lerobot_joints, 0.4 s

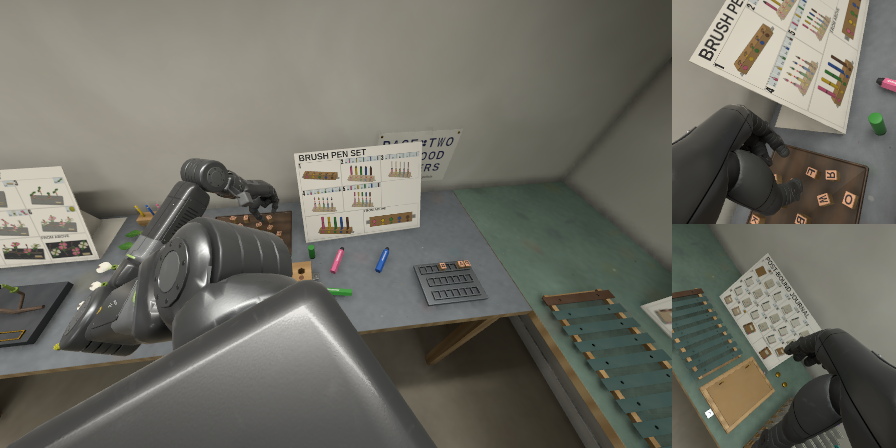R joints -7 119 22 99 109 -62 21, 441 -411 481, 0 0 -100, 100 0 0, 96, tips 15 -12 123, 21 106 124, 4 106 125, -13 107 122, -28 104 102. L joints -48 27 72 118 69 -74 -17, 133 585 165, 1 0 -100, -95 -30 -1, 15, tips 15 -25 124, 15 -68 125, 6 -43 74, -10 -40 66, -21 -39 60. Torso joints 381. Base. Head 57 48. Camera 31 65 671, 37 55 -75, 83 -55 0
{"right_j1.pos": -7.3, "right_j2.pos": 119.3, "right_j3.pos": 22.1, "right_j4.pos": 98.7, "right_j5.pos": 108.6, "right_j6.pos": -62.5, "right_j7.pos": 20.9, "right_grip.pos": 100, "right_thumb_x.pos": 14.9, "right_thumb_y.pos": -12.0, "right_thumb_z.pos": 123.1, "right_index_x.pos": 21.1, "right_index_y.pos": 105.6, "right_index_z.pos": 124.2, "right_middle_x.pos": 3.9, "right_middle_y.pos": 106.3, "right_middle_z.pos": 125.3, "right_ring_x.pos": -12.5, "right_ring_y.pos": 106.7, "right_ring_z.pos": 121.6, "right_little_x.pos": -28.2, "right_little_y.pos": 104.4, "right_little_z.pos": 102.2, "left_j1.pos": -48.1, "left_j2.pos": 26.7, "left_j3.pos": 72.5, "left_j4.pos": 117.9, "left_j5.pos": 69.3, "left_j6.pos": -73.6, "left_j7.pos": -17.1, "left_grip.pos": 16, "left_thumb_x.pos": 15.1, "left_thumb_y.pos": -25.3, "left_thumb_z.pos": 124.1, "left_index_x.pos": 14.9, "left_index_y.pos": -68.2, "left_index_z.pos": 125.5, "left_middle_x.pos": 6.4, "left_middle_y.pos": -43.0, "left_middle_z.pos": 73.6, "left_ring_x.pos": -9.6, "left_ring_y.pos": -40.3, "left_ring_z.pos": 65.8, "left_little_x.pos": -21.4, "left_little_y.pos": -39.3, "left_little_z.pos": 59.7, "t1.pos": 380.6, "forward.pos": 0.0, "left.pos": 0.0, "turn_left.pos": 0.0, "pan.pos": 56.6, "tilt.pos": 48.4}

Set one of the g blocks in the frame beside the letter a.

{"right_j1.pos": -7.5, "right_j2.pos": 119.5, "right_j3.pos": 22.2, "right_j4.pos": 98.6, "right_j5.pos": 108.7, "right_j6.pos": -62.4, "right_j7.pos": 20.9, "right_grip.pos": 100, "right_thumb_x.pos": 14.9, "right_thumb_y.pos": -12.0, "right_thumb_z.pos": 123.1, "right_index_x.pos": 21.1, "right_index_y.pos": 105.6, "right_index_z.pos": 124.3, "right_middle_x.pos": 3.9, "right_middle_y.pos": 106.3, "right_middle_z.pos": 125.3, "right_ring_x.pos": -12.6, "right_ring_y.pos": 106.7, "right_ring_z.pos": 121.6, "right_little_x.pos": -28.2, "right_little_y.pos": 104.3, "right_little_z.pos": 102.2, "left_j1.pos": -49.2, "left_j2.pos": 20.3, "left_j3.pos": 73.5, "left_j4.pos": 102.7, "left_j5.pos": 77.1, "left_j6.pos": -69.4, "left_j7.pos": -42.3, "left_grip.pos": 16, "left_thumb_x.pos": 15.1, "left_thumb_y.pos": -25.4, "left_thumb_z.pos": 124.1, "left_index_x.pos": 14.9, "left_index_y.pos": -68.3, "left_index_z.pos": 125.4, "left_middle_x.pos": 6.3, "left_middle_y.pos": -43.2, "left_middle_z.pos": 73.6, "left_ring_x.pos": -9.6, "left_ring_y.pos": -40.3, "left_ring_z.pos": 65.9, "left_little_x.pos": -21.3, "left_little_y.pos": -39.3, "left_little_z.pos": 59.8, "t1.pos": 380.5, "forward.pos": 0.0, "left.pos": -0.1, "turn_left.pos": 0.0, "pan.pos": 56.5, "tilt.pos": 48.4}
